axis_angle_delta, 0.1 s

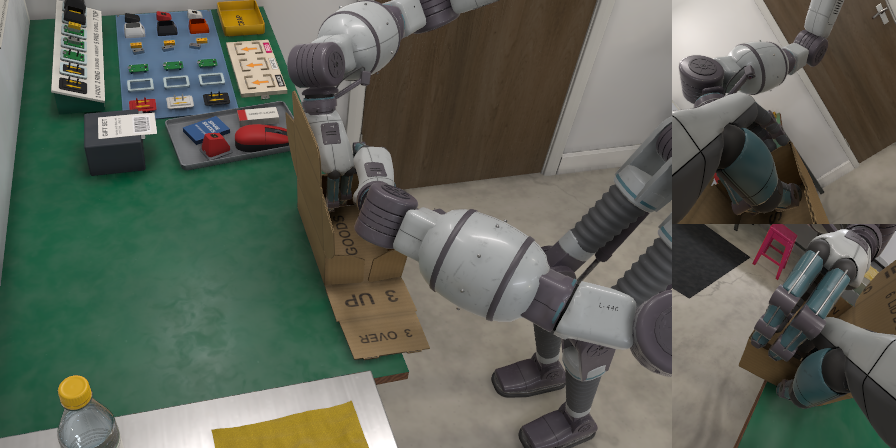R 654 -113 831, 0 -13 -99, 1 99 -13, 4, tips 21 59 152, 29 82 153, 5 83 152. L 598 -62 871, -8 -52 -85, 8 84 -53, 62, tips 22 -20 153, 31 -101 155, 6 -102 154. Base. Camera 980 914 1731, -23 -70 -68, -96 26 6

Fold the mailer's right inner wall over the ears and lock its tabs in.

right position: 0.1 0.1 -0.8; rotation: -0.63 0.77 0.08 0.6; gripper: 0.0; thumb: 0.4 2.7 -1.4; index: 0.0 -1.6 -0.5; middle: 0.1 -0.7 -0.2
left position: 0.3 0.1 -1.5; rotation: 0.95 0.22 0.20 2.4; gripper: 4.6; thumb: 0.0 0.0 0.0; index: -0.1 1.2 0.0; middle: -0.1 1.3 0.0
base: 0.0 0.0 0.0
